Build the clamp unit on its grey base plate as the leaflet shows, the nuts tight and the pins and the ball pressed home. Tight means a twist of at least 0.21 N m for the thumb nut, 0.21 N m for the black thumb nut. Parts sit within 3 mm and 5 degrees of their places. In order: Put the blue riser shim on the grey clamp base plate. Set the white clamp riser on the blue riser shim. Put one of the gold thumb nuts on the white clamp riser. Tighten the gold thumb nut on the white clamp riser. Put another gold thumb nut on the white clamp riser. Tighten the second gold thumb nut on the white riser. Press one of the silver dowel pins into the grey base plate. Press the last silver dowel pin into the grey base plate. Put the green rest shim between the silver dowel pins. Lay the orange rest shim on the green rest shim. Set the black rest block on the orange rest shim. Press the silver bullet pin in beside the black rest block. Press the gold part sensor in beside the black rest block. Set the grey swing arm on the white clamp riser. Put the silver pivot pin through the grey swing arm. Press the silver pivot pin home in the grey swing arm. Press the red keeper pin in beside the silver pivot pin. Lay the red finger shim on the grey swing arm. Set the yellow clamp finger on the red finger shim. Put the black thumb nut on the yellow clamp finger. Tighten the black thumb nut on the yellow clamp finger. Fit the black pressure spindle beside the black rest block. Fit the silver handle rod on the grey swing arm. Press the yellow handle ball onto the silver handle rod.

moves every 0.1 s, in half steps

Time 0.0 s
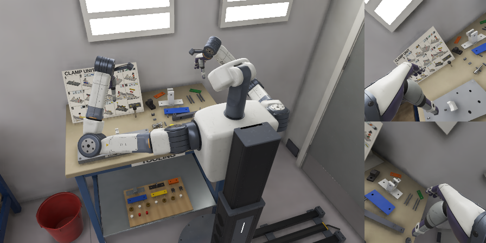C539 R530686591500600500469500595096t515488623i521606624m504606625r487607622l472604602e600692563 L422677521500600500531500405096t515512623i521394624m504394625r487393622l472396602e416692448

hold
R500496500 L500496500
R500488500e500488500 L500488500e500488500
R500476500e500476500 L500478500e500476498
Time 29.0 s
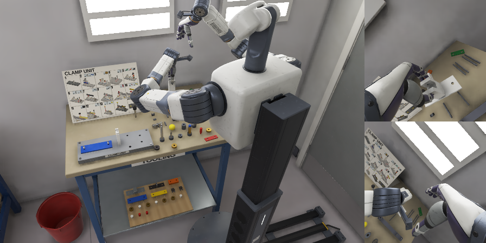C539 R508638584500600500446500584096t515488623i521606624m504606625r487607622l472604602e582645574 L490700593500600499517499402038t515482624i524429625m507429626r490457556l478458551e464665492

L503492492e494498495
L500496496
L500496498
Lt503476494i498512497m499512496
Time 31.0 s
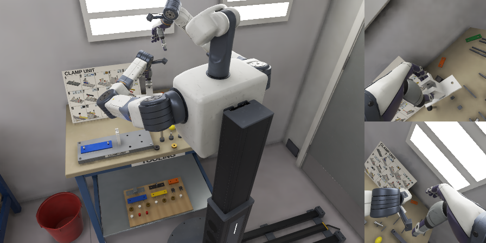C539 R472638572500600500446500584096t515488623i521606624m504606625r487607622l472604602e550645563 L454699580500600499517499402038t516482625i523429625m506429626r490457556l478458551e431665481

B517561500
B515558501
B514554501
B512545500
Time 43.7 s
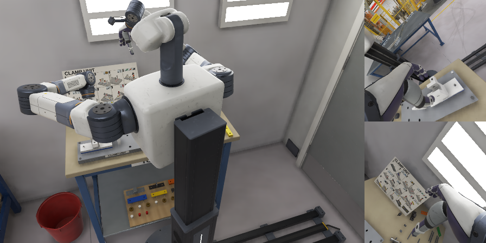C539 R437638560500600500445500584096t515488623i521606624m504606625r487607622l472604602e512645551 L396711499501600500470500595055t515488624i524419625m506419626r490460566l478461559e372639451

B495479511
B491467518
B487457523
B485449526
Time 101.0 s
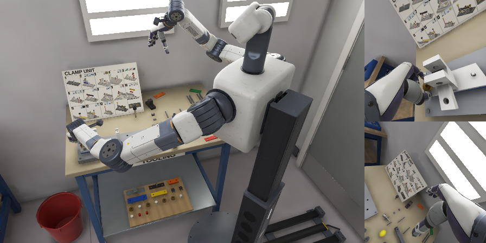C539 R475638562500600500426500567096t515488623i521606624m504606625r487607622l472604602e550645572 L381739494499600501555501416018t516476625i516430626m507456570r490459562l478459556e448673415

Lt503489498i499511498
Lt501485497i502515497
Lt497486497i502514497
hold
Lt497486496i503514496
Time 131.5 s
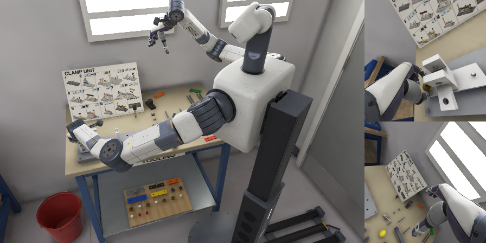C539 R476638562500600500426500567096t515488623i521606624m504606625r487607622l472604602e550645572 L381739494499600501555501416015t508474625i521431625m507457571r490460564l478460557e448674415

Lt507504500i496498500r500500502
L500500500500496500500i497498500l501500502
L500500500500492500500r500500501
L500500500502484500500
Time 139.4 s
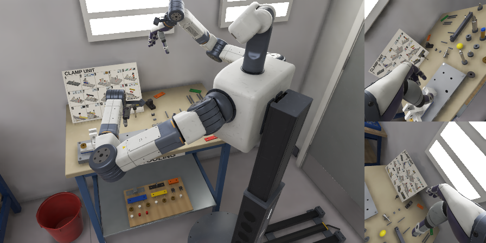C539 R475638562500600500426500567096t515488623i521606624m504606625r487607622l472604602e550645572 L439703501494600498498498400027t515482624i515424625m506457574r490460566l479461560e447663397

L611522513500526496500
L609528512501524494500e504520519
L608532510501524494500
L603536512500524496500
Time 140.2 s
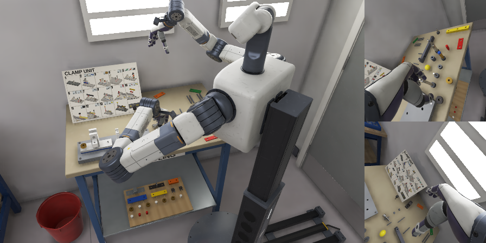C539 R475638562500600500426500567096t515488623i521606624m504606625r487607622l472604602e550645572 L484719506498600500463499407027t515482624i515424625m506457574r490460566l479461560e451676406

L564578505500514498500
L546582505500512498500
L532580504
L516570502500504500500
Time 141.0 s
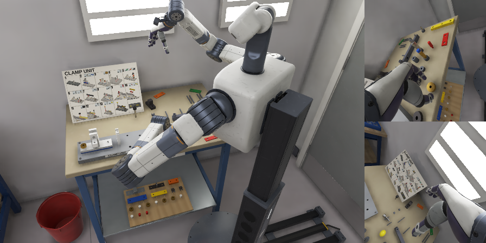C539 R475638562500600500426500567096t515488623i521606624m504606625r487607622l472604602e550645572 L495744507499600499455499411027t515482624i515424625m506457574r490460566l479461560e458687409

L500502500
hold
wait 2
L500506502
L502514502502500500500
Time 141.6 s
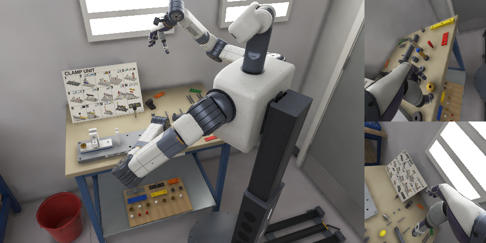C539 R475638562500600500426500567096t515488623i521606624m504606625r487607622l472604602e550645572 L495745507499600500455499411027t515482624i515424625m506457574r490460566l479461560e458687409

L502522502
L500524500
L500518500
L500512500
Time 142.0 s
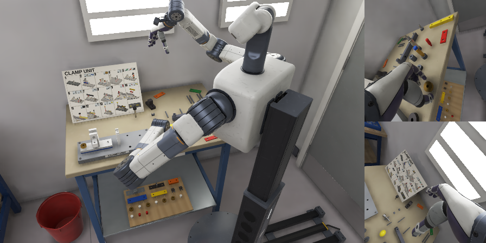C539 R475638562500600500426500567096t515488623i521606624m504606625r487607622l472604602e550645572 L495749507499600500455500411027t515482624i515424625m506457574r490460566l479461560e460689409

hold
hold
hold
L500500500t500496500i500505500
hold
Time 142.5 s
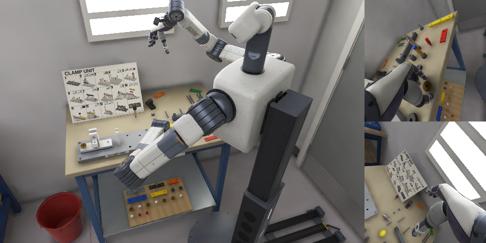C539 R475638562500600500426500567096t515488623i521606624m504606625r487607622l472604602e550645572 L495750508499600500455500411027t515482624i515424625m506457574r490460566l479461560e460689409

Lt500496500i500505500
Lt500496500i500505500
Li500505500
Lt500496500i500505500
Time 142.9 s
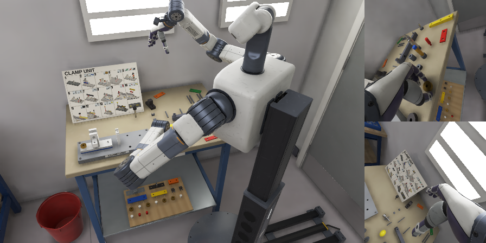C539 R475638562500600500426500567096t515488623i521606624m504606625r487607622l472604602e550645572 L495750508499600500455500411017t515476624i515432625m506457574r490460566l479461560e460689409

Lt500496500i500505500
Lt500496500i500505500
Lt500499500i500503499
Lt500495499i500506498m500500498r500500499l500499499
Lt500490498i501510497m500500497r500500497l501500497
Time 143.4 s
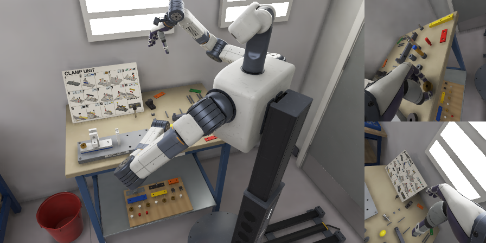C539 R475638562500600500426500567096t515488623i521606624m504606625r487607622l472604602e550645572 L495750508499600500455500411014t515475625i515435625m506457574r490460566l479461559e460689409

Lt501488497i502511497m500500497l501500497
L500498500t501488497i502511497m500500497r500500497l501499497
L500496500t501488497i502512497m500500497r500500497l501500497
L500490500m500500497r500500497l500500498
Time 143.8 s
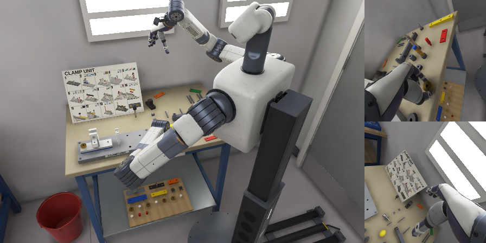C539 R475638562500600500426500567096t515488623i521606624m504606625r487607622l472604602e550645572 L495749508499600500455500411012t515473624i516435625m506456570r490460562l479460556e460689409

L500484500m500500497r500500497l500500498
L500480500
L500478500m500500497r500499497l500499498
L500478500
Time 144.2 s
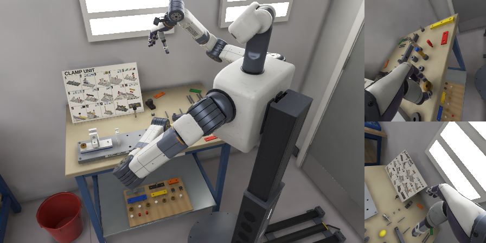C539 R475638562500600500426500567096t515488623i521606624m504606625r487607622l472604602e550645572 L495746508499600501455500411013t515473624i516436626m507456567r490460559l479460553e459688409

L500484500m500500497l500499498
L500490500
L500496500500500498500m500499498r500499499l500499499
hold
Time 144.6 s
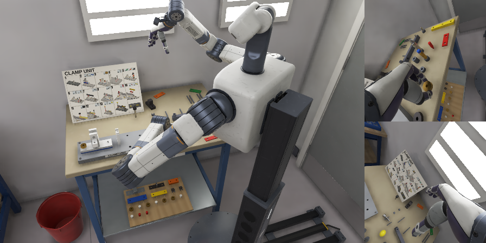C539 R475638562500600500426500567096t515488623i521606624m504606625r487607622l472604602e550645572 L495743507500600500455500411013t515473624i516436626m507456564r490459557l478459551e458687409

hold
Lr499498499
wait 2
L500486500
L496470500
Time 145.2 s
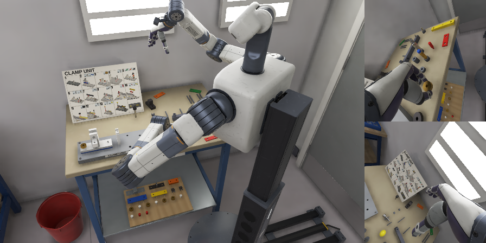C539 R475638562500600500426500567096t515488623i521606624m504606625r487607622l472604602e550645572 L495743507500600500455500411013t515473624i516436626m507455563r490457556l478458551e458687409

L484444500
L470428499
L448418498
L430424496
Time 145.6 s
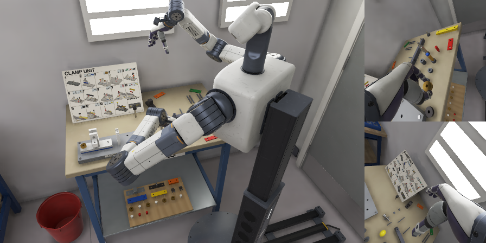C539 R476638562500600500426500567096t515488623i521606624m504606625r487607622l472604602e550645572 L490729507500600501455501411013t515473624i516436626m507455563r490457556l478458551e453680408

L412434496
L404444497
L400454497498498498500
L398460497
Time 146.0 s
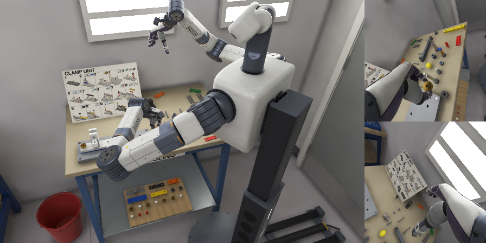C539 R475638562500600500426500567096t515488623i521606624m504606625r487607622l472604602e550645572 L471717506501600500455501410013t515473624i516436626m507455563r490457556l478458551e448671405

L394466496
L394472496
L392480496
L392484498e488478515
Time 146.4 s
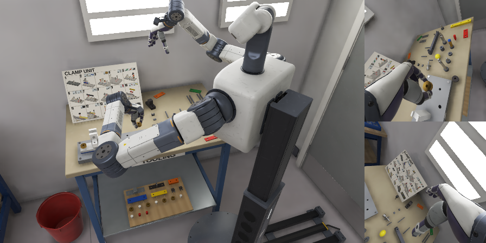C539 R475638562500600500426500567096t515488623i521606624m504606625r487607622l472604602e550645572 L449711506501600500456501410013t515473624i516436626m507455563r490457556l478458551e446666405

L392490498
L394498496
L398512497
L404524497
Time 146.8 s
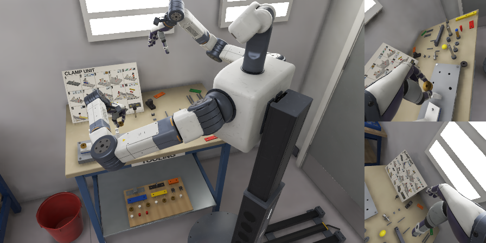C539 R475638562500600500426500567096t515488623i521606624m504606625r487607622l472604602e550645572 L427711505501600500456501410013t515473624i516436626m507455563r490457556l478458551e444664410

L414544496
L428560498
L450572498
L468574498
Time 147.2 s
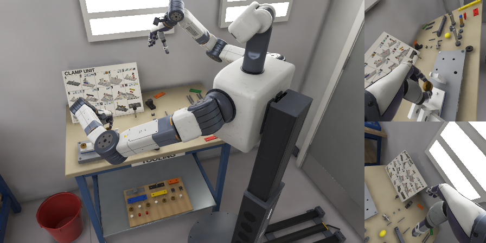C539 R475638562500600500426500567096t515488623i521606624m504606625r487607622l472604602e550645572 L412722504502600500456501410013t515473624i516436626m507455563r490457556l478458551e445667419

L482568498498500502500
L492554501
L498536502
L500522500
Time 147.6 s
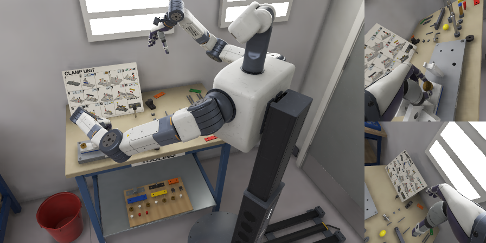C539 R475638562500600500426500567096t515488623i521606624m504606625r487607622l472604602e550645572 L410734504501600499456500410013t515473624i516436626m507455563r490457556l478458551e447671424

L500510500
hold
hold
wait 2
L500502500502500500500
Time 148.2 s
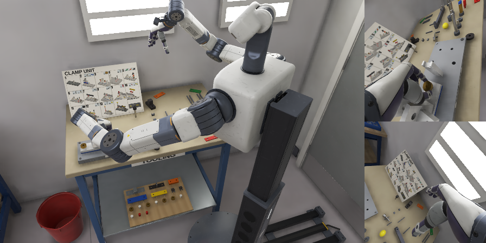C539 R475638562500600500426500567096t515488623i521606624m504606625r487607622l472604602e550645572 L409735504501600499456500410013t515473624i516436626m507455563r490457556l478458551e447671425

L502504500
L502508500502500500500
L500510500
L500510500502500498500
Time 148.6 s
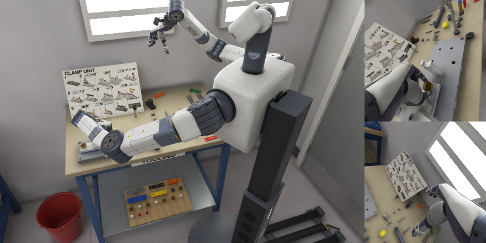C539 R475638562500600500426500567096t515488623i521606624m504606625r487607622l472604602e550645572 L410737504501600500456501410013t515473624i516436626m507455563r490457556l478458551e448672425

L500510500
L500512500
L500512500
L500500500
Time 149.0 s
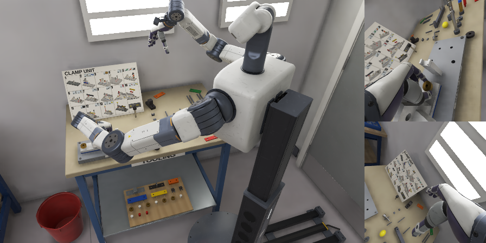C539 R475638562500600500426500567096t515488623i521606624m504606625r487607622l472604602e550645572 L410738504502600501456502410013t515473624i516436626m507455563r490457556l478458551e448673426

hold
L500500500
hold
hold
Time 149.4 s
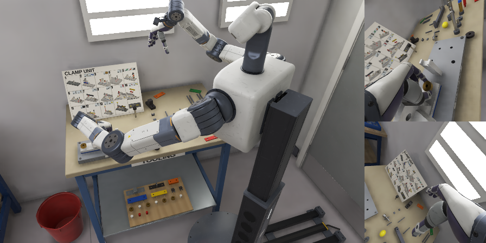C539 R475638562500600500426500567096t515488623i521606624m504606625r487607622l472604602e550645572 L410738504501600501456502410013t515473624i516436626m507455563r490457556l478458551e448673425

hold
Lt501487497
Lt501497499i501503499m500500501r500500501l500500501
Lt500505500i500495500m500500502r500501502l500501502
Lm500500503r500501503
Lt501503500i499497500m500500503l501501502
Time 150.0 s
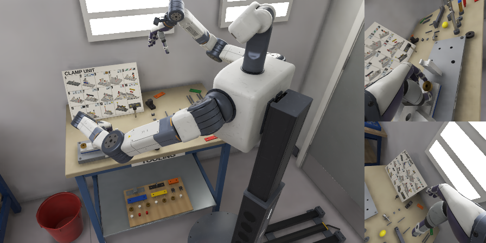C539 R475638562500600500426500567096t515488623i521606624m504606625r487607622l472604602e550645572 L410738504502600501456502410019t515477624i516431626m507455565r490458558l478459553e448673425

Lr500500502
Lt502501500m500500502l501500502
Lt501499500i499502500r500500501
Lt501493499i501507499m500500502r500500501
Lt500486498i501514498
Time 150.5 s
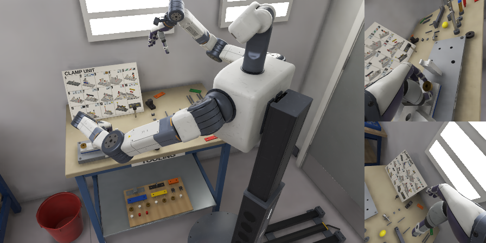C539 R475638562500600500426500567096t515488623i521606624m504606625r487607622l472604602e550645572 L410738504502600501456502410015t517475624i515434625m507456568r490458561l479460555e448673425

Lt500484497i502515497
Lt497487497r500500501l500500501
Lt497487497i503514496m500500501
Lt496486497i504514496
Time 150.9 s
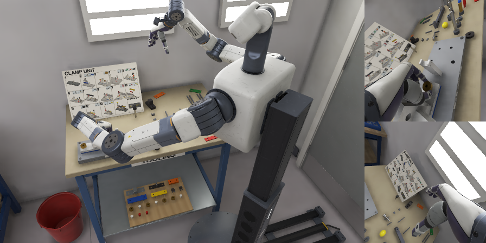C539 R476638562500600500426500567096t515488623i521606624m504606625r487607622l472604602e550645572 L410738504502600501456502410013t515473624i516436626m507456569r490458562l478460556e448673425

Lt496485497i505515496
Lt496484497i505515496
Lt496483497i504516495
Lt498482497i502516495
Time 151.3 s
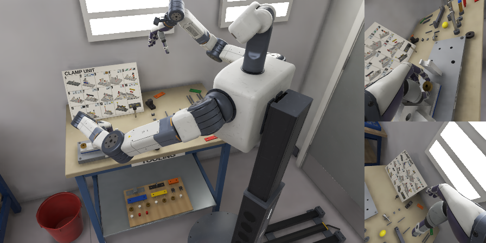C539 R476638562500600500426500567096t515488623i521606624m504606625r487607622l472604602e550645572 L410738504502600501456502410010t506471624i525438626m507456569r490458562l478460556e448673425

Lt500482497i500516495
Li498516496
Lt496498500i503502500
Lt495501500i504499500
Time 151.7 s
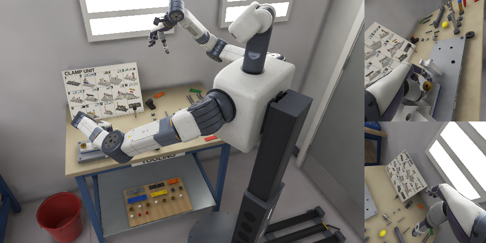C539 R475638562500600500426500567096t515488623i521606624m504606625r487607622l472604602e550645572 L410738504502600501456502410005t500468624i531441626m507456569r490458562l478460556e448673425

Lt496502500i502497500
Lt502506500i497494500
Lt510508500i490492500
Lt516508500i485493500
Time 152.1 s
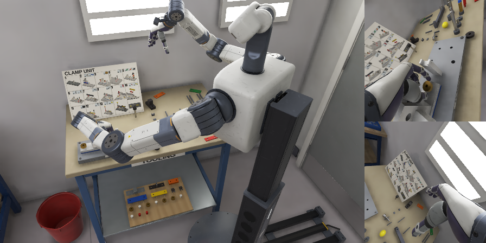C539 R475638562500600500426500567096t515488623i521606624m504606625r487607622l472604602e550645572 L410738504502600501456502410015t505474624i525434626m507456569r490458562l478460556e448673425

Lt515504500i487497500
Lt509498499i493503499
Lt504490498i499511498
Lt501485497i501515497
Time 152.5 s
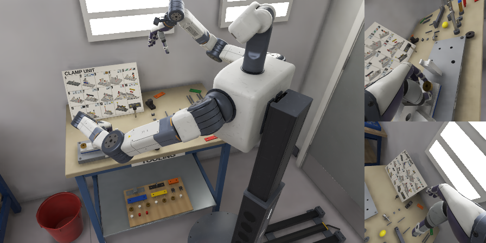C539 R475638562500600500426500567096t515488623i521606624m504606625r487607622l472604602e550645572 L410738504502600501456502410014t516474624i516435626m507456569r490458562l478460556e448673425

Lt498486497i502515496
Lt497486497
Lt497486497i503514496
Lt496485497i504514496
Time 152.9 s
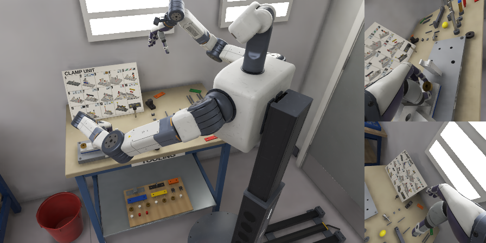C539 R476638562500600500426500567096t515488623i521606624m504606625r487607622l472604602e550645572 L410738504502600501456502410013t514474624i516435626m507456569r490458562l478460556e448673425

Lt496484497i505515496
Lt496483497i505516496
Lt497482497i503517495
Lt499482497i501517495
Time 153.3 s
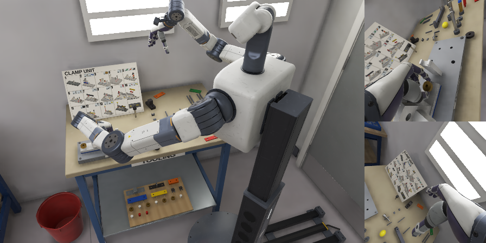C539 R475638562500600500426500567096t515488623i521606624m504606625r487607622l472604602e550645572 L410738504502600501456502410008t504470624i526438626m507456569r490458562l478460556e448673425

Lt502482497i499517495
Lt497497500i503504500
Lt496500500i504500500
Lt496502500i503498500
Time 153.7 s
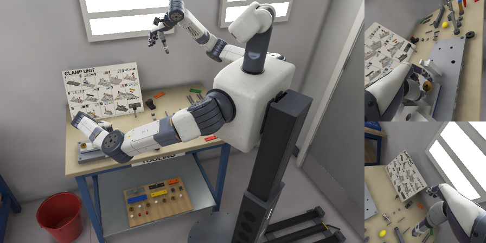C539 R475638562500600500426500567096t515488623i521606624m504606625r487607622l472604602e550645572 L410738504502600501456502410005t499468624i532441626m507456569r490458562l478460556e448673425

Lt500504500i500496499
Lt507508500i493493500
Lt515509500i486492500
Lt516507500i484494500
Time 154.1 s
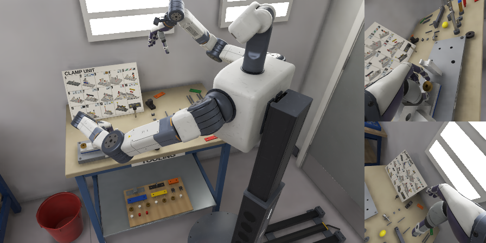C539 R475638562500600500426500567096t515488623i521606624m504606625r487607622l472604602e550645572 L410738504502600501456502410017t509476624i522432626m507456569r490458562l478460556e448673425

Lt511501499i490500499
Lt505492499i496508499
Lt502486498i501514498
Lt501485497i502515497
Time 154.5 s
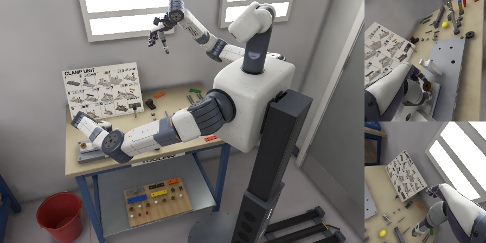C539 R475638562500600500426500567096t515488623i521606624m504606625r487607622l472604602e550645572 L410738504502600501456502410014t516474624i515435626m507456569r490458562l478460556e448673425

Lt497486497
Li503514496
Lt496485497i504515496
Lt496484496i505515495
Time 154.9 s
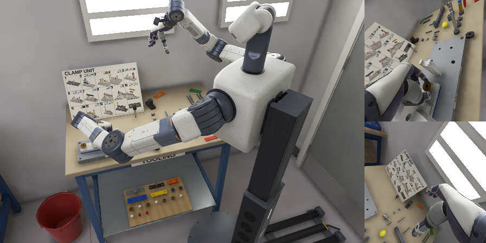C539 R476638562500600500426500567096t515488623i521606624m504606625r487607622l472604602e550645572 L410738504502600501456502410013t513474624i518435626m507456569r490458562l478460556e448673425

Lt496483497i504516495
Lt497482497i503516495
Lt499482497i502517495
Lt501482497
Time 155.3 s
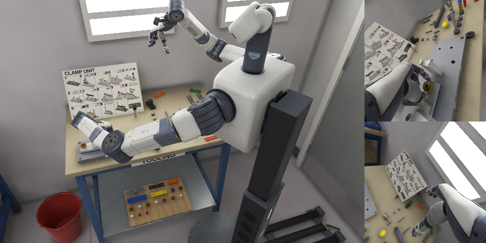C539 R475638562500600500426500567096t515488623i521606624m504606625r487607622l472604602e550645572 L410738504501600501456502410007t503469624i527439626m507456569r490458562l478460556e448673425

Li498516496
Lt496499500i503502500
Lt495502500i505499500
Lt497503500i502497499
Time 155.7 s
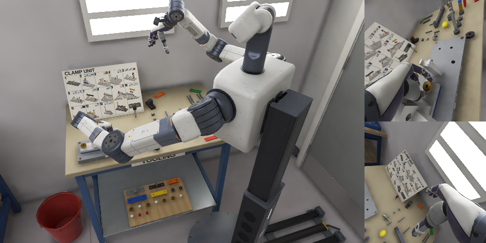C539 R475638562500600500426500567096t515488623i521606624m504606625r487607622l472604602e550645572 L410738504502600501456502410006t498469624i532440626m507456569r490458562l478460556e448673425

L500502500t504506500i496494500
Lt512508500i488492500
Lt516508500i484493500
Lt514504500i488498500
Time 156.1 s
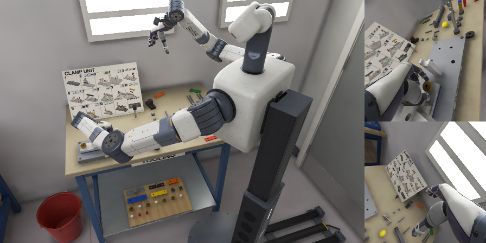C539 R475638562500600500426500567096t515488623i521606624m504606625r487607622l472604602e550645572 L410738504502600501456502410018t512477624i518431626m507456569r490458562l478460556e448673425

Lt507496499i494505499
Lt503488498i500512498
Lt501484497i502515497
Lt498486497i502515497
Lt497486497i502514496
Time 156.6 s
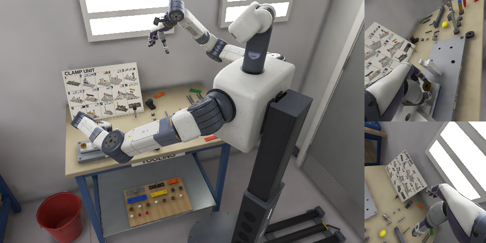C539 R475638562500600500426500567096t515488623i521606624m504606625r487607622l472604602e550645572 L410738504502600501456502410014t515474624i515435626m507456569r490458562l478460556e448673425

Lt497486497i503515496
Lt497485497i505515496
Lt496483497
Lt496482497i504516495
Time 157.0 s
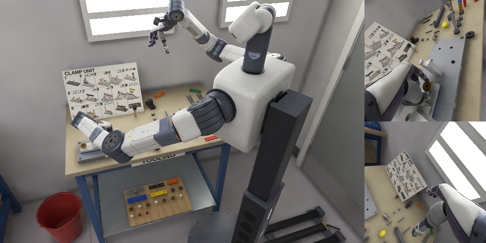C539 R475638562500600500426500567096t515488623i521606624m504606625r487607622l472604602e550645572 L410738504502600501456502410013t511473625i520436626m507456569r490458562l478460556e448673425

Lt498482497i503517495
Lt500482497
Lt502482497i499517495
Lt496497500i502503500
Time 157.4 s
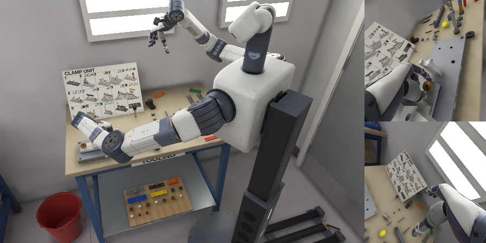C539 R475638562500600500426500567096t515488623i521606624m504606625r487607622l472604602e550645572 L410738504501600501456502410005t502468624i529440626m507456569r490458562l478460556e448673425

Lt495500500i504500500
Lt496502500i503498500
Lt502505500i499495500
Lt509508500i491492500
